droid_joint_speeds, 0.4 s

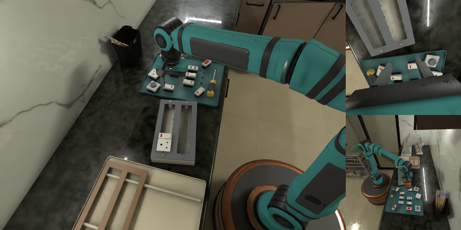R joints 38 4 98 1 78 58, 565 -393 118, 0 1 -100, 99 -11 0, 62. Base. Camera 513 157 692, 6 -57 -82, -100 -6 -3

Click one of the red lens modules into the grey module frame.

[0.30, 0.29, -0.37, 0.00, 0.08, -0.19, 0.44, 0.000, 0.000, 0.000]
